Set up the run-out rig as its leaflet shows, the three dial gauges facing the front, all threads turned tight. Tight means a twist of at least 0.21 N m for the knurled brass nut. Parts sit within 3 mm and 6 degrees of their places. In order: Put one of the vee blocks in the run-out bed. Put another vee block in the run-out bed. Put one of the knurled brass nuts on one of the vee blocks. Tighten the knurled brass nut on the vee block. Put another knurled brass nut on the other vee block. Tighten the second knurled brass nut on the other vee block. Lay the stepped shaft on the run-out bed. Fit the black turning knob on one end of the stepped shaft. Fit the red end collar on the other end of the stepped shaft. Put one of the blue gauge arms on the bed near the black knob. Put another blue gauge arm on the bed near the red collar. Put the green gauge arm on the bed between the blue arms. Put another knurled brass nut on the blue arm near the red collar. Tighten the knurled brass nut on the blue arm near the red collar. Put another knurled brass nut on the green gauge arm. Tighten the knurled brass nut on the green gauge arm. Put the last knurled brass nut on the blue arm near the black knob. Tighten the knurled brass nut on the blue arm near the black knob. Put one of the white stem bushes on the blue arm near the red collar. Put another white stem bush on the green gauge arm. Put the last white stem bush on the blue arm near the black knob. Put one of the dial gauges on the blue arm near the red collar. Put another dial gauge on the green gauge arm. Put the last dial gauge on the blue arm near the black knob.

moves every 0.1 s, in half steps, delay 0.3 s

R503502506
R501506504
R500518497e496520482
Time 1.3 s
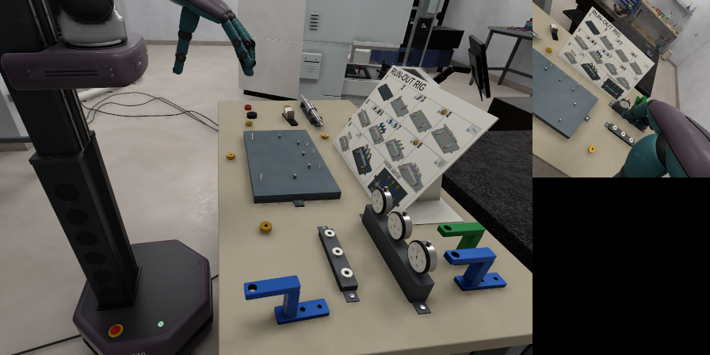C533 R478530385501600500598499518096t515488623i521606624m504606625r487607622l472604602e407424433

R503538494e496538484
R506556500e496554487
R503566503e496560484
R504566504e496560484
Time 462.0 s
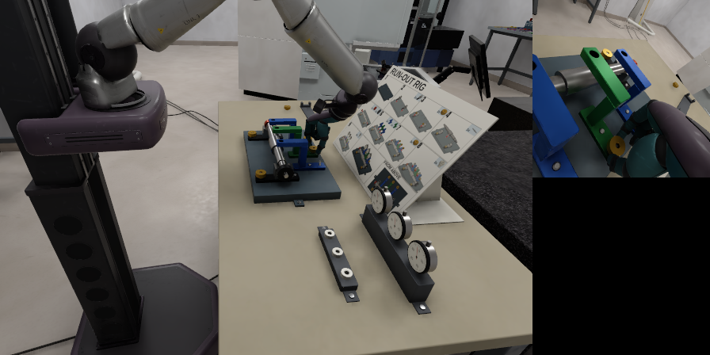C533 R539602451500600499446500584012t515528624i516567625m507544577r490541568l479539562e492493409

Rt486504500i514496500
Rt485508500i514493500
Rt493509500i508491500
Rt503513499i499488498
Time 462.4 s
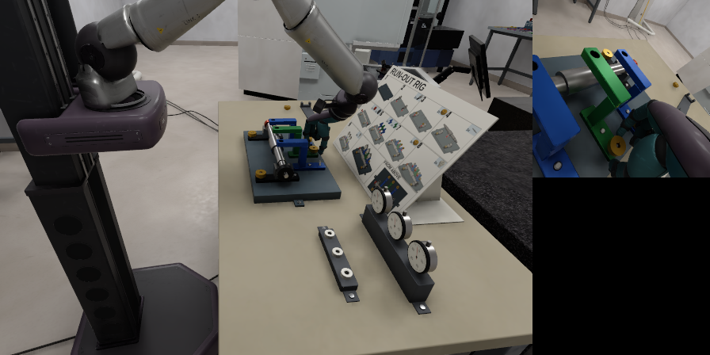C533 R539602451500600499446500584016t506525624i523569625m507544577r490541568l479539562e492493409

Rt512516498i493484496
Rt513516497i491483494
Rt514509498i492487495
Rt514509498
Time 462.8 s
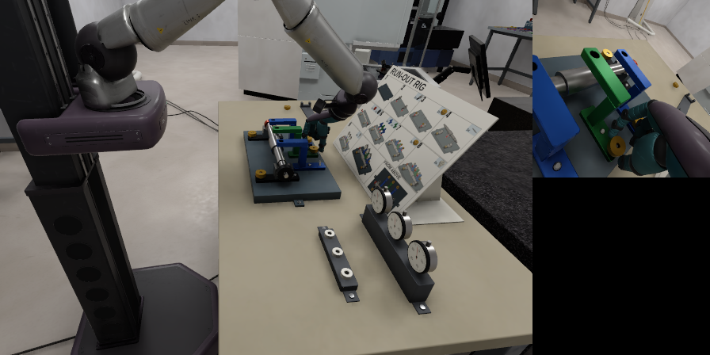C533 R539602451500600499446500584001t501536624i531561625m507544577r490541568l479539562e492493409

Rt514510497i493486494
Rt513513496i493486494
Rt513514495
Rt513516494i494484493
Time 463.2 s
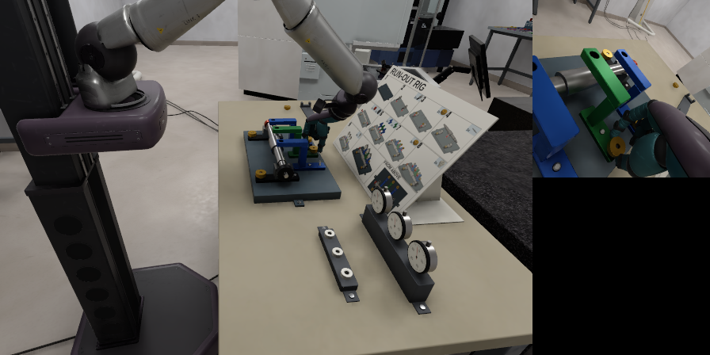C533 R539601451500600499446500584005t505534625i527562626m507544577r490541568l479539562e492493409

Ri495483494
Rt510518494
hold
Rt500497499i498502499
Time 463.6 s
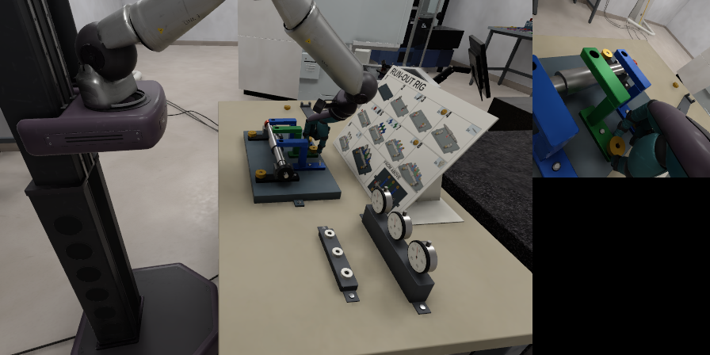C533 R539602451500600499446500584010t513530625i519566625m507544577r490541568l479539562e492493409

Rt499494499i499505499
Rt498495500i501504500
Rt493497500i506502500
Rt487502500i512497500
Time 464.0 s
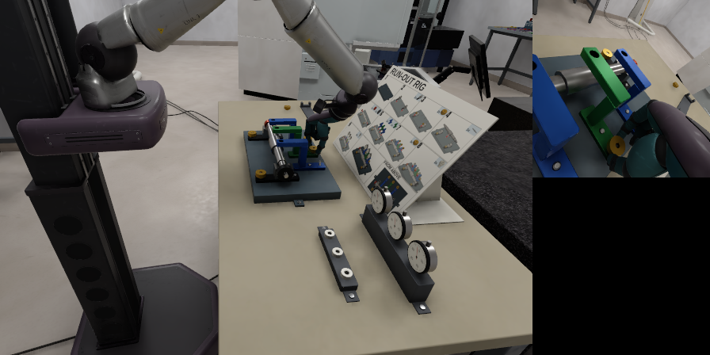C533 R539602451500600499446500584014t515527624i515568625m507544577r490541568l479539562e492493409

Rt484507500i514493500
Rt489509500i510492500
Rt498511500i502490499
Rt509515499i495486497
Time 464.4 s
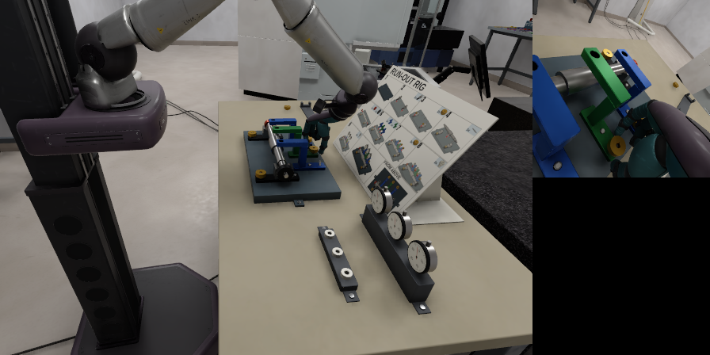C533 R539601451500600499446500584016t506526624i524569625m507544577r490541568l479539562e492493409

Rt513517497i491483494
Rt515510498i493487495
Ri493487495
Rt514510498i493487495
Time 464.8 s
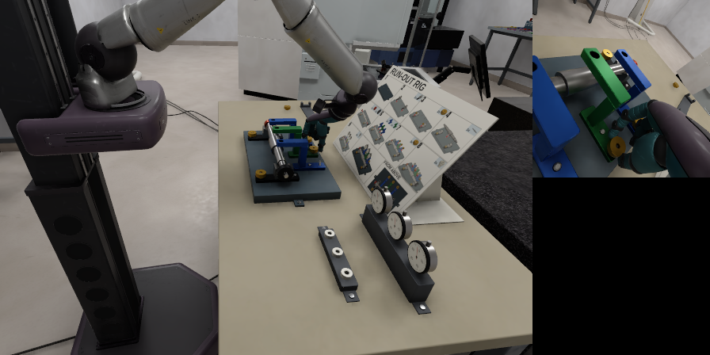C533 R539602451500600499446500584000t501537624i530560625m507544577r490541568l479539562e492493409

Rt513512496i492486494
Rt513513495
Rt513515494i494484493
Rt512516494i495483494
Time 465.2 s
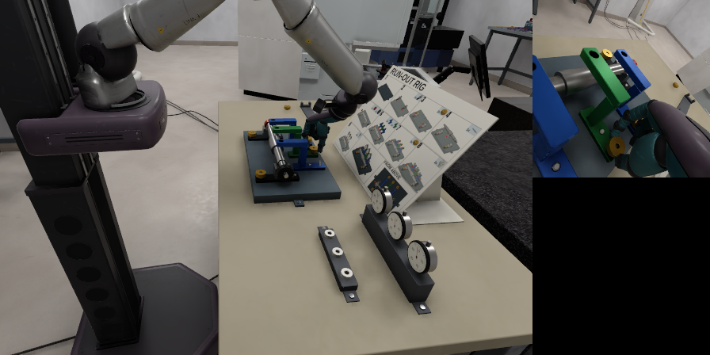C533 R539601451500600499446500584005t505533625i527563625m507544577r490541568l479539562e492493409

Rt511517494i495483494
hold
Rt502499500i497501500
Rt500496500i500504500
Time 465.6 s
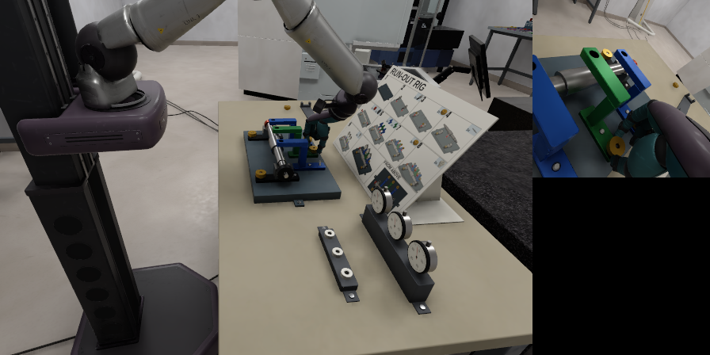C533 R539602451500600499446500584010t512530624i519565625m507544577r490541568l479539562e492493409

Rt499495500i500505500
Rt495496499i504503499
Rt489500500i510499500
Rt485505500i515495500
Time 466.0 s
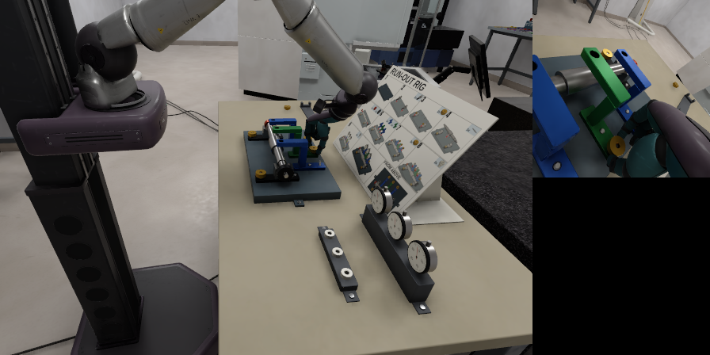C533 R539601451500600499446500584014t515527625i515569625m507544577r490541568l479539562e492493409

Rt486508500i513492500
Rt494510499i506491499
Rt505513499i497488498
Rt513516497i492484495
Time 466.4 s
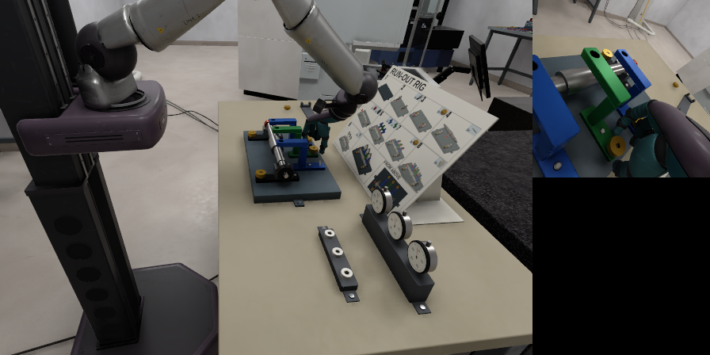C533 R539602451500600499446500584012t500528625i530566625m507544577r490541568l479539562e492493409

Rt515511499i492486496
hold
Rt514510498i493487495
Rt513511497i492486494
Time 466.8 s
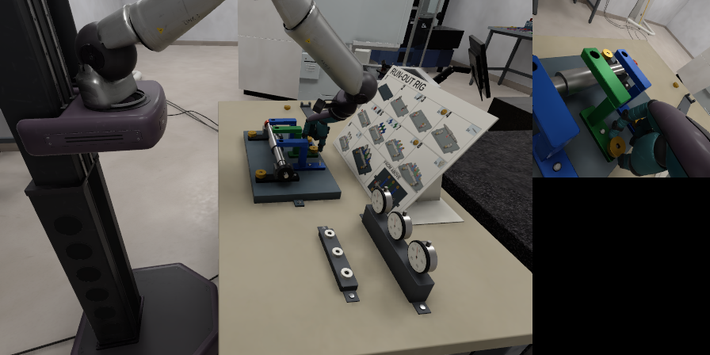C533 R539602451500600499446500584001t502536624i530561625m507544577r490541568l479539562e492493409

Rt513512495
Rt513514494i493485493
Rt512516494i494484494
Rt511517494
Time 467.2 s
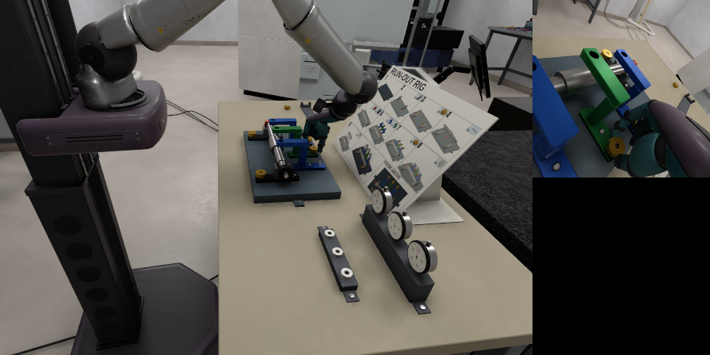C533 R539601451500600499446500584006t506533625i525563626m507544577r490541568l479539562e492493409

Ri497482494
Rt502499500i497500500
Rt500497500i498503500
Rt499495500i500505500
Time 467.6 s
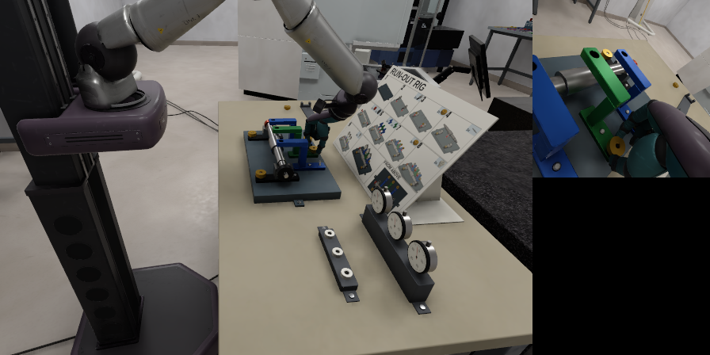C533 R539602451500600499446500584010t515530624i516566625m507544577r490541568l479539562e492493409

Rt497496499i502503499
Rt492498499i508501499
Rt486503500i513497500
Rt485507500i514493500
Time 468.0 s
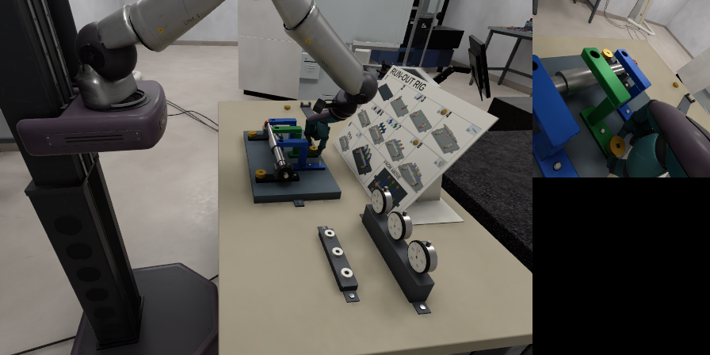C533 R539602451500600499446500584016t515526625i515570625m507544577r490541568l479539562e492493409

Rt490509500i509492500
Rt501512499i501489498
Rt510516498i494485496
Rt514517497i491483494
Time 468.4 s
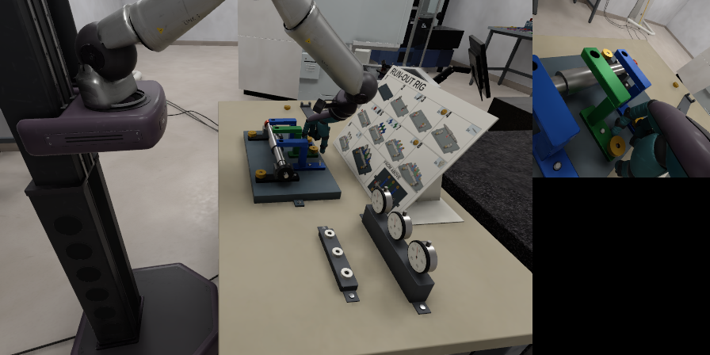C533 R539602451500600499446500584011t500529624i530566625m507544577r490541568l479539562e492493409

Rt514509499i492487496
hold
Rt514510498
Rt513512496i493485494
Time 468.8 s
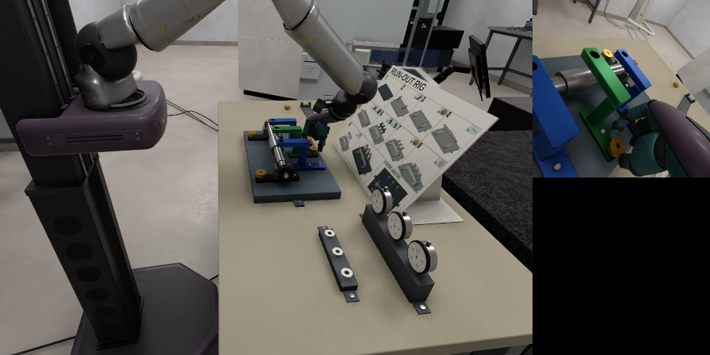C533 R539602451500600499446500584000t501537624i529561625m507544577r490541568l479539562e492493409

R497502500t513514495
Rt513515494i493484493
hold
Rt511518494i497483494
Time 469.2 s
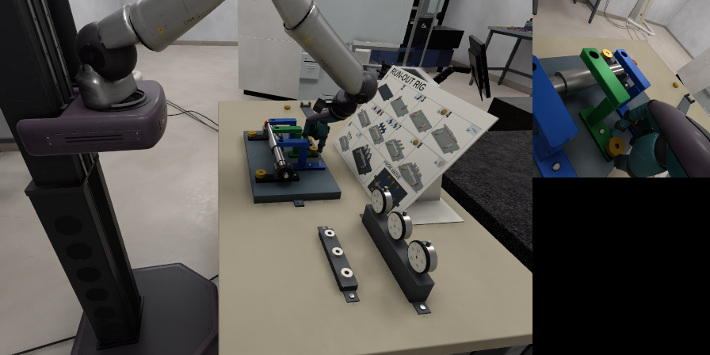C533 R539601451500600499446500584007t507532625i524564626m507544577r490541568l479539562e492493409

Rt509518493i499482494
Rt502498500i497501500
Rt500495500i498504500
Rt498495500i500505500
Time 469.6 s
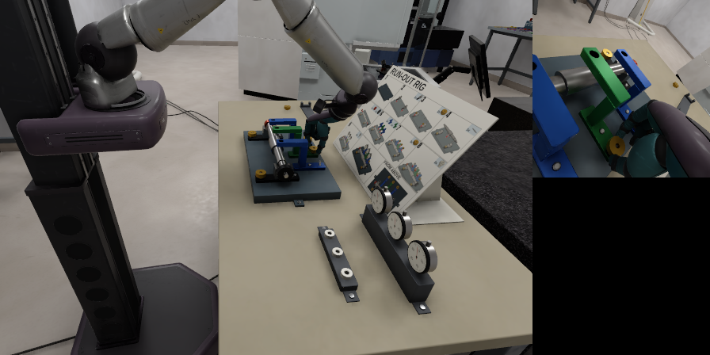C533 R539602451500600499446500584010t515530625i517566625m507544577r490541568l479539562e492493409

Rt494497500i505502500
Rt488501500i511499500
Rt485506500i515494500
Rt487508499i512493499
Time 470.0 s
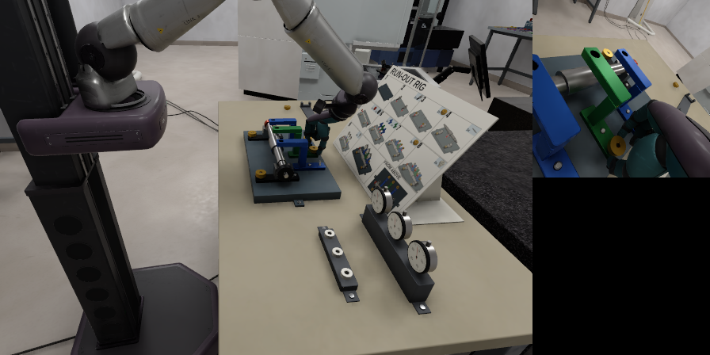C533 R539602451500600499446500584017t515525624i515570625m507544577r490541568l479539562e492493409

Rt496510499i504491499
Rt507514499i496487497
Rt513517498i491483495
Rt515510499i492486496
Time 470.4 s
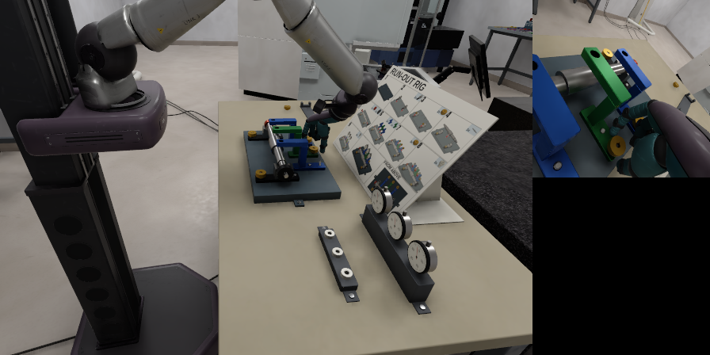C533 R539602451500600499446500584006t498532624i531563625m507544577r490541568l479539562e492493409

hold
Rt514510498
Rt513512496i493485494
Rt513513495i493485493
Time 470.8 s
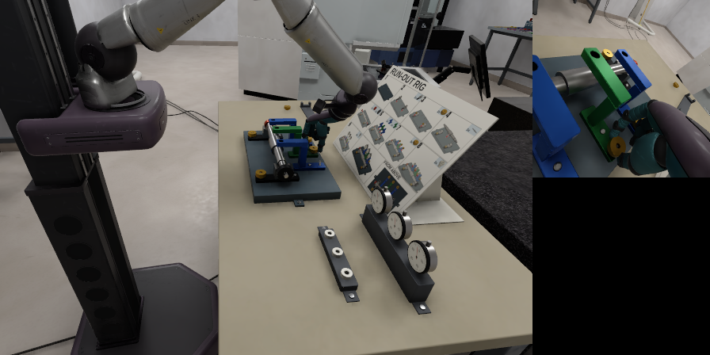C533 R539602451500600499446500584003t503535625i528562626m507544577r490541568l479539562e492493409

Rt513514494i493484493
Rt512516494i494484493
Rt511517494
Ri497482494
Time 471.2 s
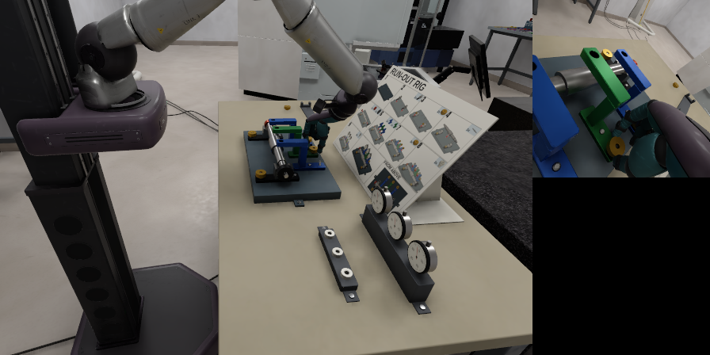C533 R539602451500600499446500584008t509531625i523565625m507544577r490541568l479539562e492493409

Rt501499500i497501500
Rt500496499i499503500
Rt499495500i500505500
Rt497496500i503503500
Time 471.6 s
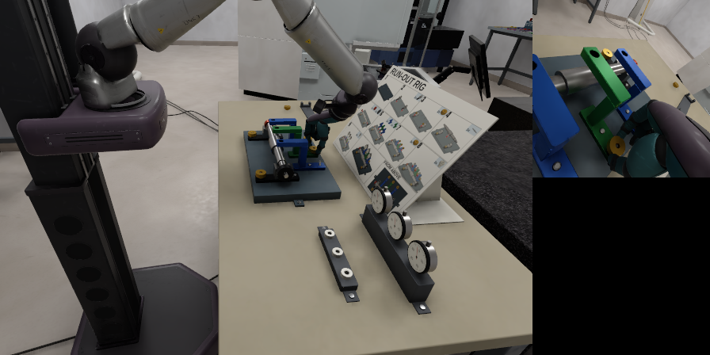C533 R539602451500600499446500584010t516530625i515566625m507544577r490541568l479539562e492493409

Rt491499500i509500500
Rt486504500i514495500
Rt485508500i514492500
Rt492509499i508492499
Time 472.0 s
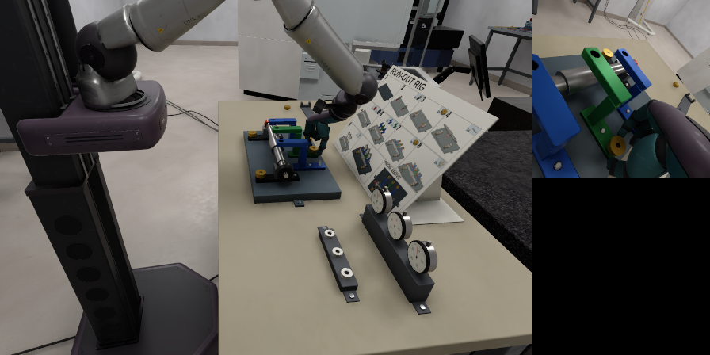C533 R539602451500600499446500584018t514525624i517571625m507544577r490541568l479539562e492493409

Rt503512499i499489498
Rt511516498i492485496
Rt513516497i491483494
Rt514510499i493487496
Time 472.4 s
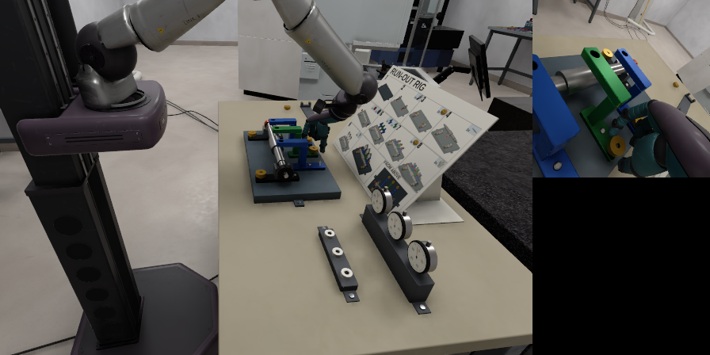C533 R539602451500600499446500584006t498533624i532562625m507544577r490541568l479539562e492493409

Rt514510498i493487495
Rt514510497i492486494
Rt513512496
Rt513514495i493485494
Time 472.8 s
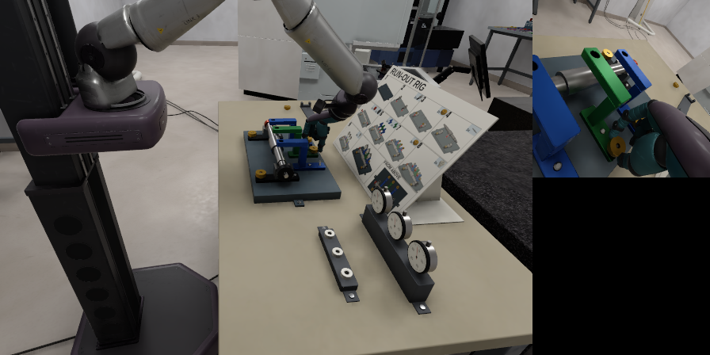C533 R539602451500600499446500584003t504535625i528562626m507544577r490541568l479539562e492493409

Rt513516494i494484493
hold
Rt510518493i497482493
Ri498482494
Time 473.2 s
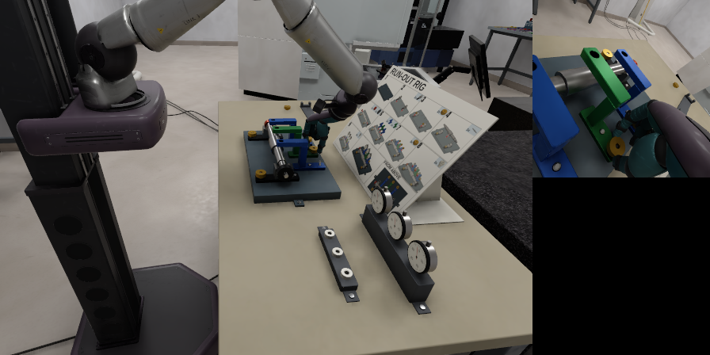C533 R539602451500600499446500584008t509531625i522565626m507544577r490541568l479539562e492493409

Rt501497500i497502500
Rt499494500i499505500
Rt497495500i501505500
Rt492497500i506502500
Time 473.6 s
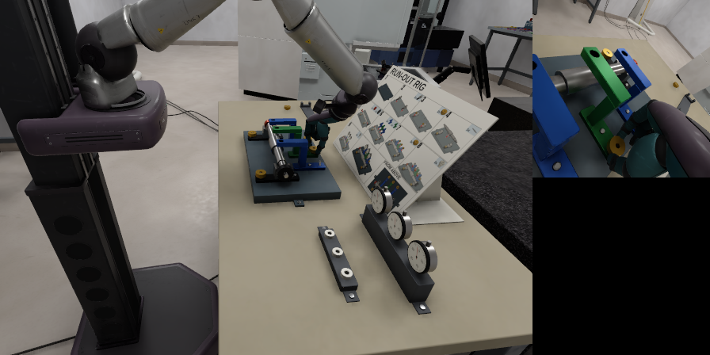C533 R539602451500600499446500584010t517530624i515566625m507544577r490541568l479539562e492493409

Rt487502500i512497500
Rt485507500i515493500
Rt489509500i511492500
Rt498511500i502490499
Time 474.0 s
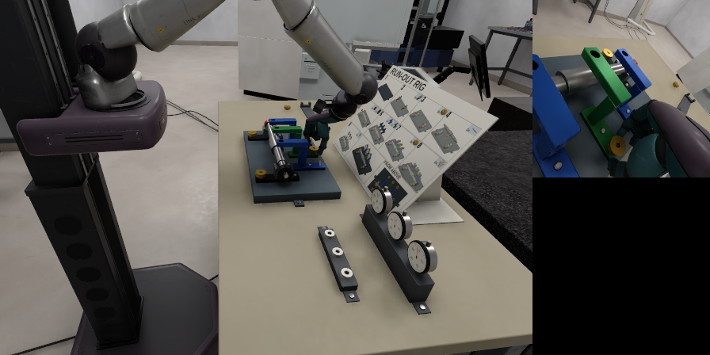C533 R539602451500600499446500584017t508525624i521570625m507544577r490541568l479539562e492493409

Rt508515498i494486496
Rt513517497i491483494
Rt515510498i493487495
hold
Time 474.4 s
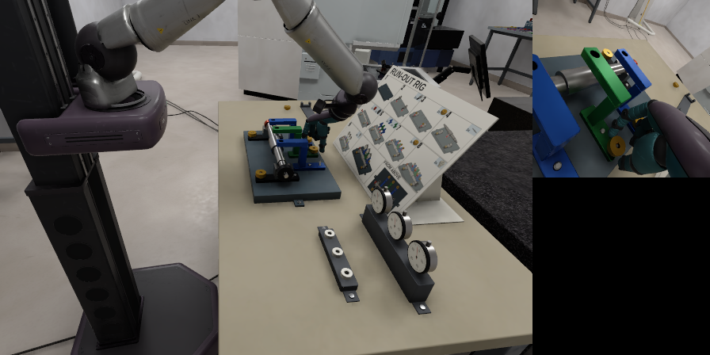C533 R539602451500600499446500584001t500536625i530561625m507544577r490541568l479539562e492493409

Rt514510498i493487495
Rt513512496i493486494
Rt513513495i492485494
Rt513515494
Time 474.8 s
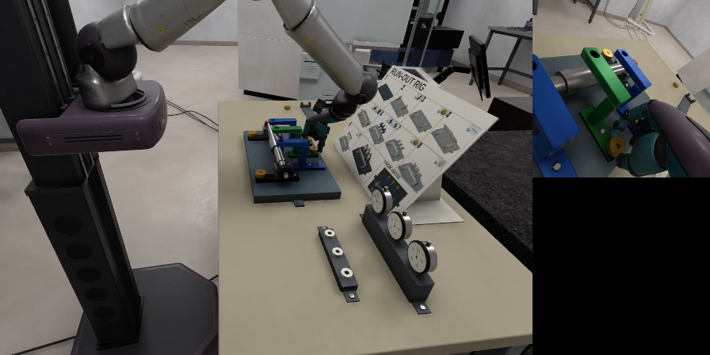C533 R539602451500600499446500584003t504534625i528562625m507544577r490541568l479539562e492493409

Rt512516494i495483494
Rt511518494i497483494
Rt509518493
Rt501499499i497501499
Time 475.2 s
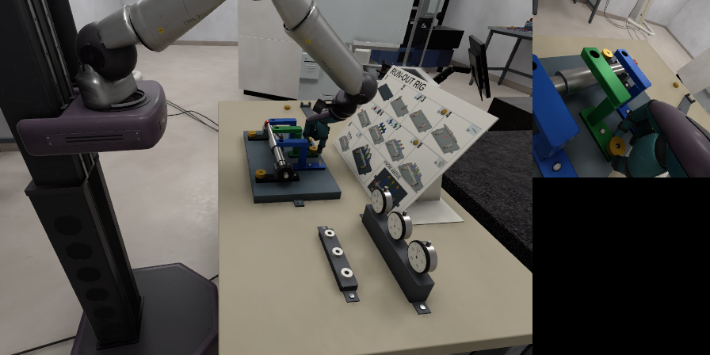C533 R539602451500600499446500584009t511530625i520565625m507544577r490541568l479539562e492493409

Rt500496499i499504499
Rt499495500i500505500
Rt496496500i504503500
Rt489500500i510499500
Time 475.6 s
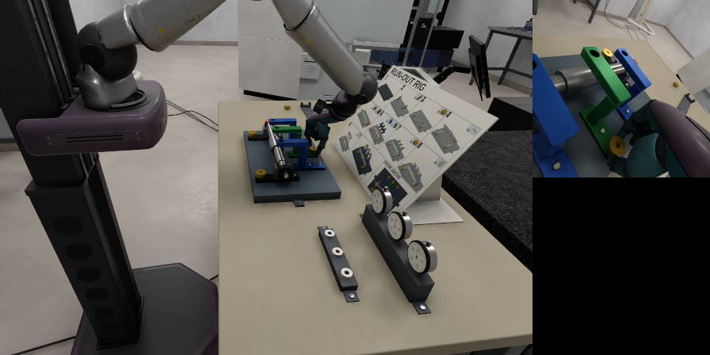C533 R539602451500600499446500584012t515528624i515567625m507544577r490541568l479539562e492493409

Rt485505500i514495500
Rt486508500i513492500
Rt494509500i506491500
Rt504513499i497488498
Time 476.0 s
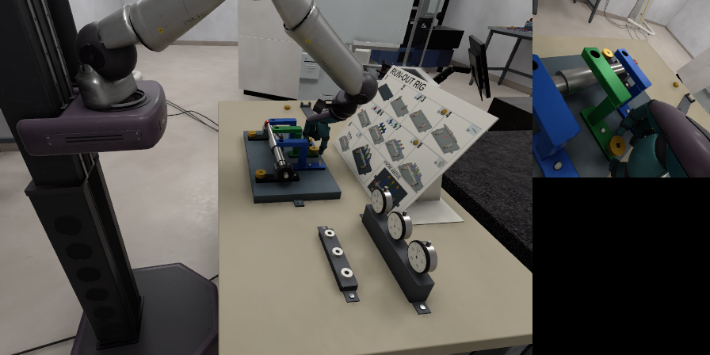C533 R539602451500600499446500584017t508525624i522570625m507544577r490541568l479539562e492493409

Rt512517498i491484495
Rt515511499
Rt514509499
Rt514510498i494487495
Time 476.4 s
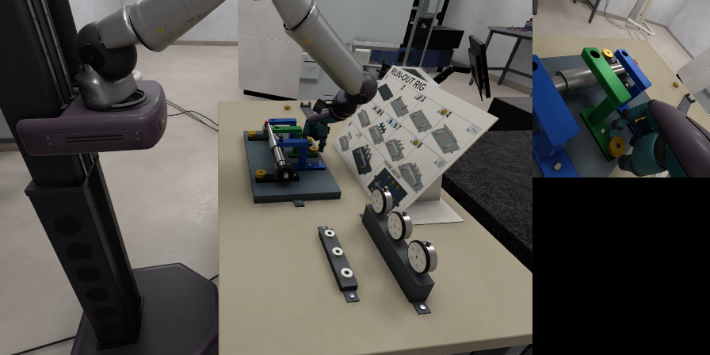C533 R539602451500600499446500584001t501536624i530561625m507544577r490541568l479539562e492493409

Rt513512496i493486494
Rt513513495
Rt513514494i494484493
Rt512516494i495483494
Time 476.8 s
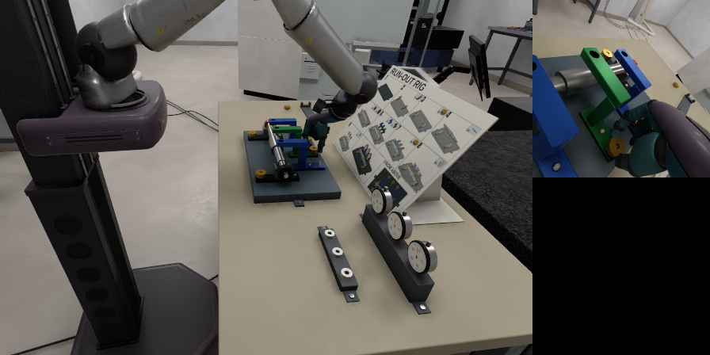C533 R539602451500600499446500584006t506533625i526563625m507544577r490541568l479539562e492493409

Rt511517494i495483494
hold
Rt502499500i496500500
Rt500497500i498503500
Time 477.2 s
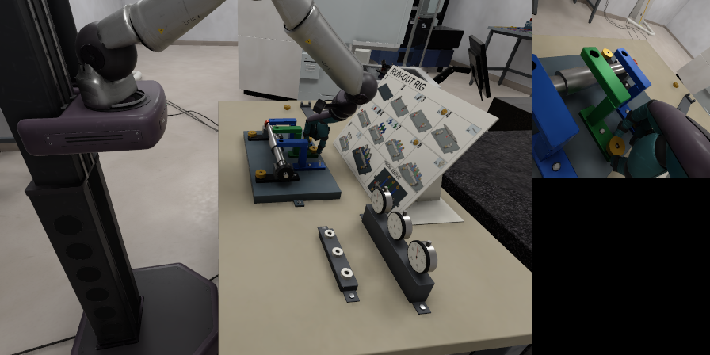C533 R539602451500600499446500584010t513530624i519566625m507544577r490541568l479539562e492493409

Rt499495499i499505499
Rt498496499i502503499
Rt492498500i508501500
Rt486503500i513497500
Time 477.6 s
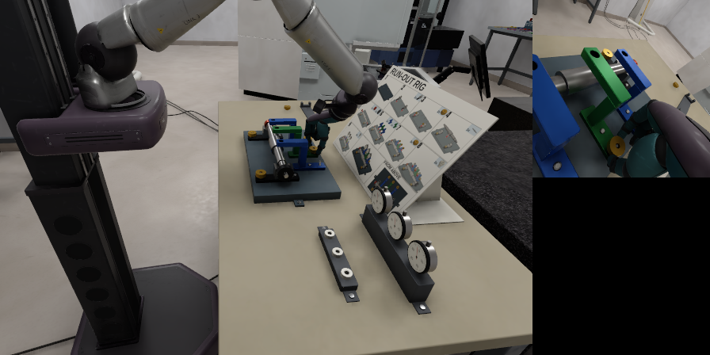C533 R539602451500600499446500584014t515528625i515568626m507544577r490541568l479539562e492493409

Rt485507500i514493500
Rt491509500i509492500
Rt501512500i501489499
Rt510516498i494485496
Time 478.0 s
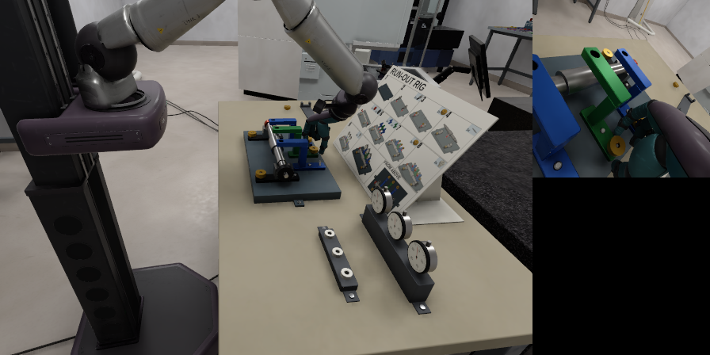C533 R539602451500600499446500584015t504526624i525569625m507544577r490541568l479539562e492493409

Rt513517497i491482494
Rt514509498i492487495
Rt514509498
Rt514510498i492487495
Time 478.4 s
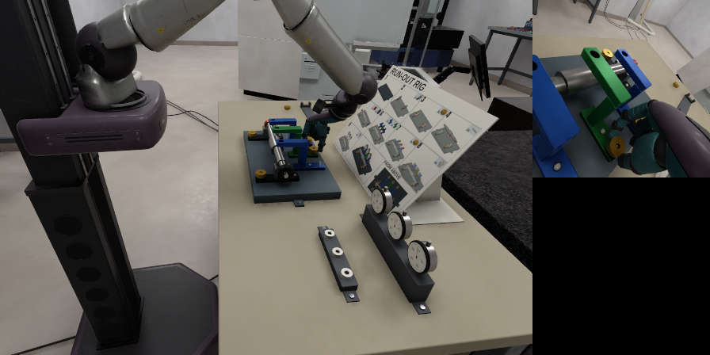C533 R539602451500600499446500584000t501537624i530560625m507544577r490541568l479539562e492493409

Rt513512496i493486494
Rt513514495i493485494
Rt513515494
Rt511517494i495483494
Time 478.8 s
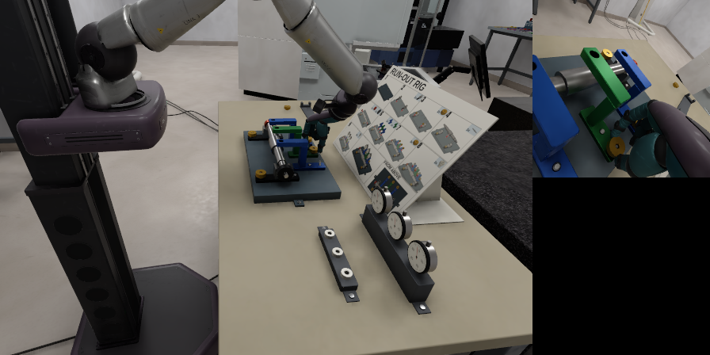C533 R539602451500600499446500584007t506532625i525564626m507544577r490541568l479539562e492493409

Rt510518494
hold
Rt500498499i498501499
Rt499495499i499504499
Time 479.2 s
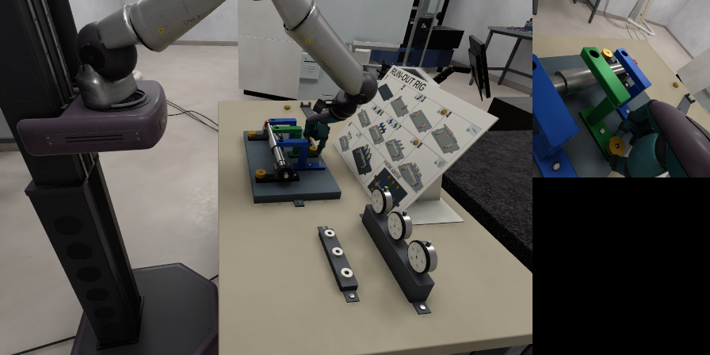C533 R539602451500600499446500584010t513530625i518566625m507544577r490541568l479539562e492493409

Rt498495499i500505499
Rt494497500i505502500
Rt488501500i511499500
Rt485506500i515494500
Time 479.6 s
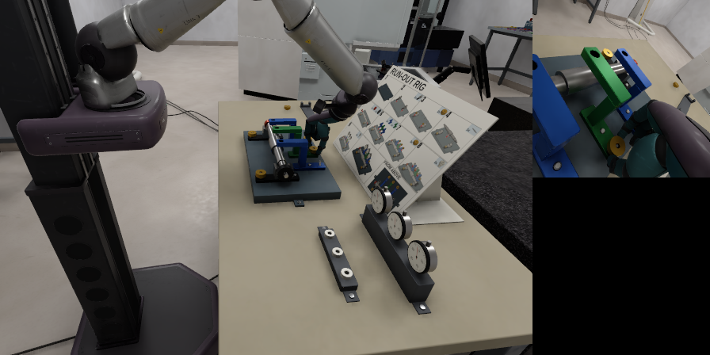C533 R539602451500600499446500584016t515526624i515570624m507544577r490541568l479539562e492493409

Rt487508500i512492500
Rt496510500i504491500
Rt507514499i496487497
Rt513517498i491483495
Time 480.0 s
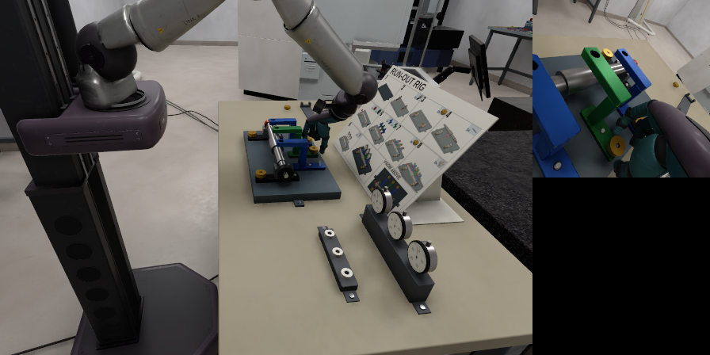C533 R539602451500600499446500584013t502528624i528567625m507544577r490541568l479539562e492493409

Rt515510499i492486496
hold
Rt514510498i493486495
Rt513512496i493485494
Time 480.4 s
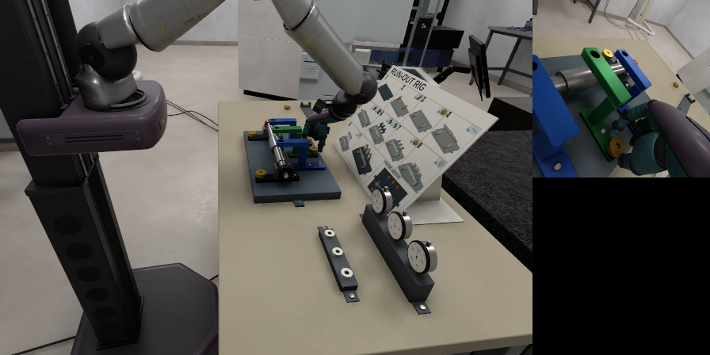C533 R539602451500600499446500584001t501537624i529561625m507544577r490541568l479539562e492493409

R497502500t513513495i493485493
Rt513515494i494484493
Ri495483493
Rt510518494i496483494
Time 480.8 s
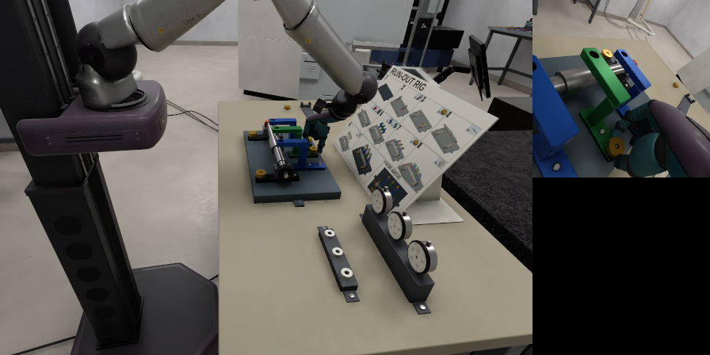C533 R539602451500600499446500584007t507532625i525564626m507544577r490541568l479539562e492493409

Rt509518493
Rt501499499i497501499
Rt499496499i499503500
Rt499495500i500504500
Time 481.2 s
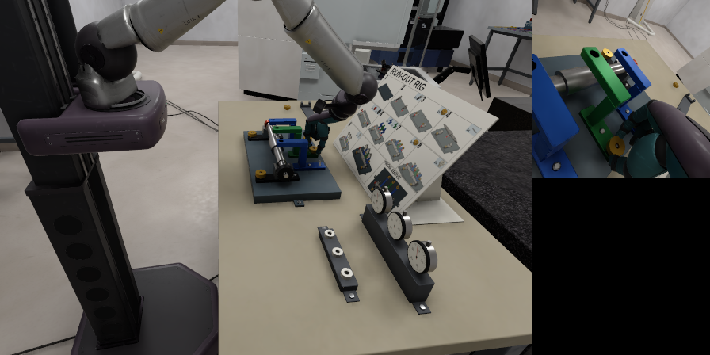C533 R539602451500600499446500584010t515530625i516566625m507544577r490541568l479539562e492493409

Rt496496500i503503500
Rt491499500i509500500
Rt486504500i514496500
Rt486508500i514493500
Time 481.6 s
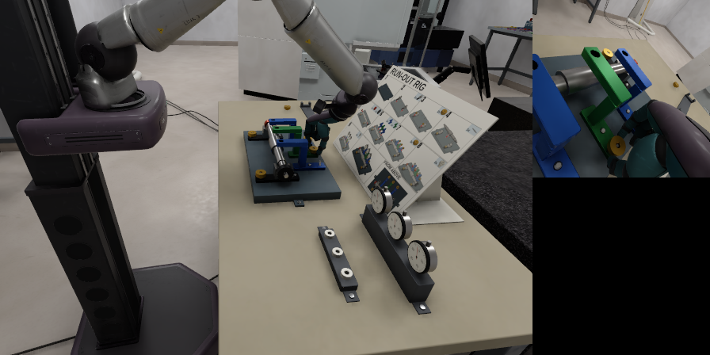C533 R539602451500600499446500584016t515526624i515570625m507544577r490541568l479539562e492493409

Rt492509500i507492500
Rt502512499i498488498
Rt511516498i492484495
Rt513516497i491483494
